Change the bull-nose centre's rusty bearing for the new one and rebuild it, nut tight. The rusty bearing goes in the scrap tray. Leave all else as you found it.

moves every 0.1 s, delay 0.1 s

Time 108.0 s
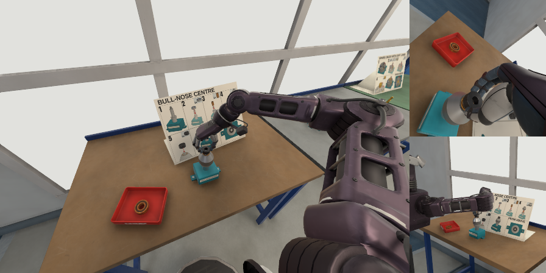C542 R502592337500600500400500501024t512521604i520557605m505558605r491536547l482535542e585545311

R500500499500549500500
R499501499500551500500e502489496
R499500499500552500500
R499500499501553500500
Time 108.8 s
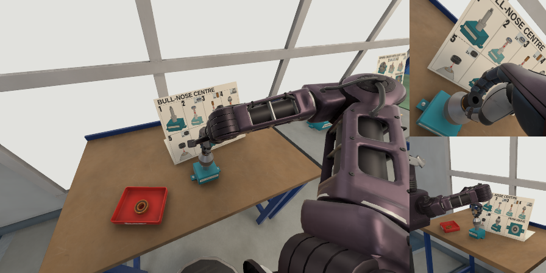C542 R501592337499600499479500598023t511522604i520557605m505558605r491536547l482535542e576534315

R500500499500554498500t504514496i499493498e430444497
R500500499500554498500e427449489
R500500499500554498500e427456482
R500500499500555499500e430466478
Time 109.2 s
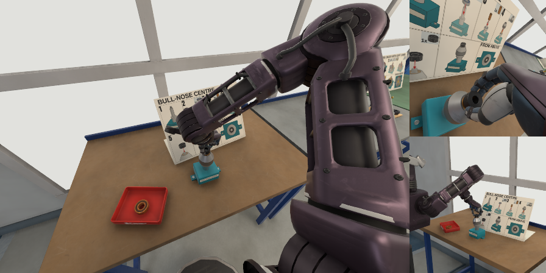C542 R502592337500600500559501581023t513521604i520557605m505558605r491536547l482535542e542508312

R500499499501554499500e445485486
R500499499501552499500
R500500499500536500500
R500500499500516500500
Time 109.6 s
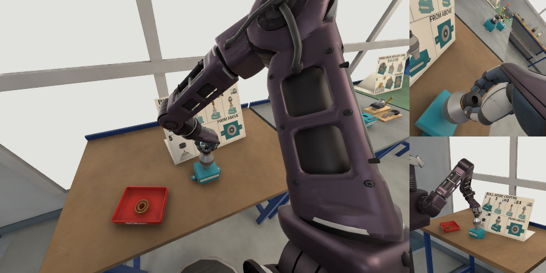C542 R502592337500600500596500530023t513521604i520557605m505558605r491536547l482535542e528505309

R500499499500504500500
hold
hold
R499500499500499500500t501509498i499496499m500496499
R499500499500494500500t500502500i500499500m500499500
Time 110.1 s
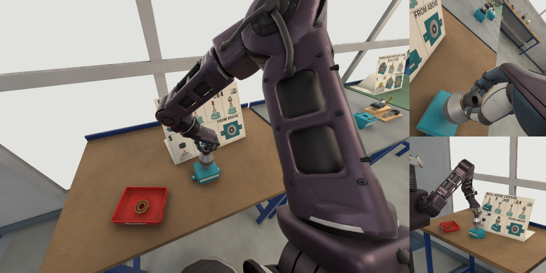C542 R502592337500600500598500522024t513521604i520557605m505557605r491536547l482535542e527506310

R500500499500475500500t500498500i500502500m500502500e506492494
R500499499500455500500t500496500i500504500m500504500
R500499498500443500500
R500499498500441500500e542497498
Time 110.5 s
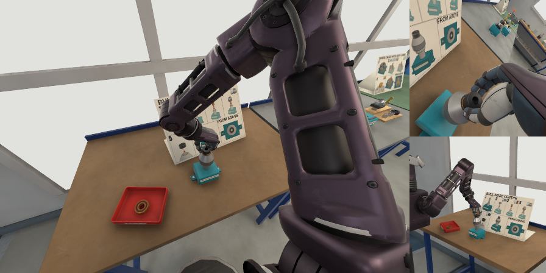C542 R502592337500600500585500552029t514518604i520559605m505559605r491536547l482535542e530504308

R499500498500440500500r500500502l500499503e560513508
R498500498500440500500i500501500m500501500r500499503e576531513
R499500499500441501500t499499500r500498506l500499505e584548511
R500500499500441501500i500501500r500500504l500499503e584560504
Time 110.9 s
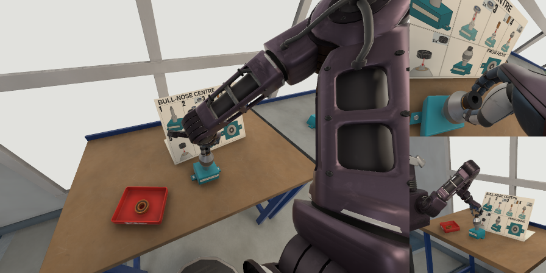C542 R502592337501600499518501598032t514517604i520561605m505562605r491535549l482534544e552508310

R500499500500442501500r500500502l500500501e574564497
R500500500500444500500r500500502l501500501e556553491
R500500500500447500500l501500501
R500500500500451501500
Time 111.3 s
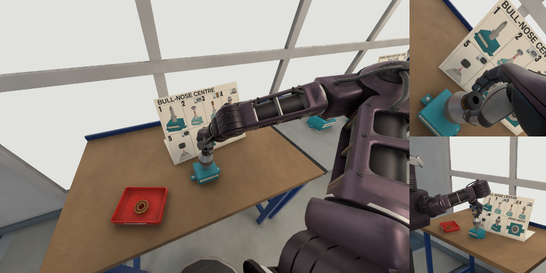C542 R501592336501600499441501581034t513516604i520562605m505563605r492535553l482533547e580530310

R499499500500454501500r500500502l500500501e513521497
R499499501500454501500l500500501e504527505
R499500500499452501500l500500501
R499500500499449501500l500500501
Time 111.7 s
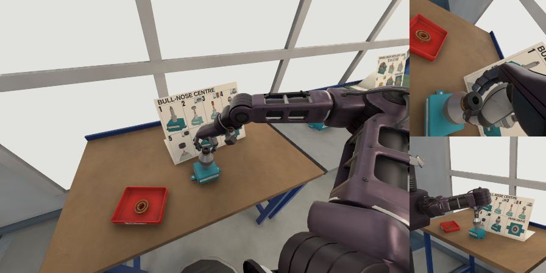C542 R502592337501600500404501527034t513516604i520562605m505563605r492534555l482533549e585539309

R499500500500444501500
R499500499500441500500
R498500499500440500500e462501523
R498500499500448500500e460488519
